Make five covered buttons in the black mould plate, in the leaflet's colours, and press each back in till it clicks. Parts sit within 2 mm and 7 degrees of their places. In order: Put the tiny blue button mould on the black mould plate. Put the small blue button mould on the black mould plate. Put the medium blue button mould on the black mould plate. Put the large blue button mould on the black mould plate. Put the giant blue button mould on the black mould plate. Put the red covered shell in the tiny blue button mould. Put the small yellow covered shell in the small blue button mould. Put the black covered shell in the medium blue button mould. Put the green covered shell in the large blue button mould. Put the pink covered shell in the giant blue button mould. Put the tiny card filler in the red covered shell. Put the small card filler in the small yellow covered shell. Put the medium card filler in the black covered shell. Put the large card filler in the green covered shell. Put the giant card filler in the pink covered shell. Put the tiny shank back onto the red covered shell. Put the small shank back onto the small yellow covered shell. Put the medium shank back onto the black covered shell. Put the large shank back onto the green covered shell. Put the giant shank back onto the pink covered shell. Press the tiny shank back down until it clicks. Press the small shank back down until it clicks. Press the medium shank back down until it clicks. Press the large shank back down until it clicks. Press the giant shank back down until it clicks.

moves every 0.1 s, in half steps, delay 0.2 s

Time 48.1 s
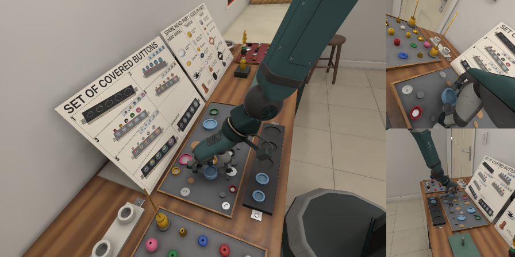C543 R500611326497600493400498504021t516522606i517571608m506544567e570481333

R586494518499504498500
R594498522499504498500
R592500522500504500500
R584502519500504500500
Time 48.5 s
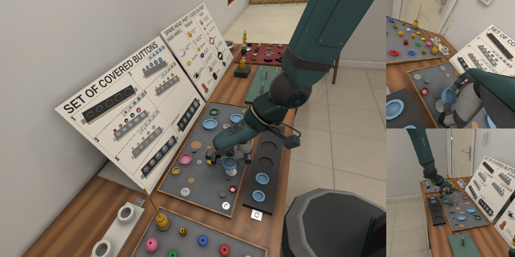C543 R514608329497600493400498507021t516522606i517571608m506544567e575473335

R569504515499504498500
R555506512
R539508510499502498500
R526512506
